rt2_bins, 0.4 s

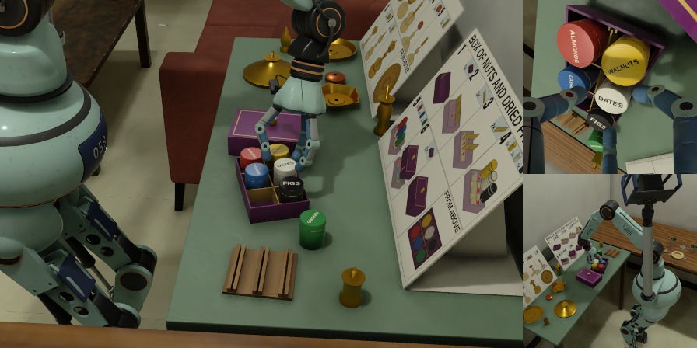R 448 -51 854, -17 -36 -92, 98 5 -20, 61, tips 0 -39 146, 33 19 147, -33 19 146. Base. Camera 460 -941 1476, -6 80 -60, 100 7 0

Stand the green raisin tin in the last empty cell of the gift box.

0 125 122 126 128 128 128 145 128 128 128 128 128 128 128 128 128 128 128 128
